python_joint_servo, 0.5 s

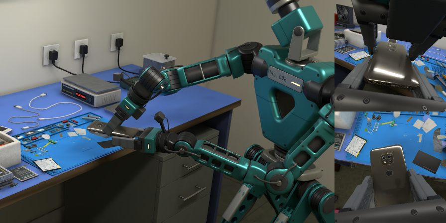R joints 64 27 -56 90 -149 112 87, 567 -226 885, 36 -41 -84, -74 -67 1, 71. L joints 27 -12 -41 76 20 -20 170, 547 -204 856, 67 -74 -9, -74 -67 0, 76. Torso joints 109. Camera 1298 1213 1559, -51 -79 -35, -86 51 10
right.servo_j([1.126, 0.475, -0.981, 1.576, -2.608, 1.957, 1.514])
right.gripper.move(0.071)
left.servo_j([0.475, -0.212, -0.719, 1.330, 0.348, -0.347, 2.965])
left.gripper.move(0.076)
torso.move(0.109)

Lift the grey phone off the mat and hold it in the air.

right.gripper.move(0.086)
left.gripper.move(0.064)
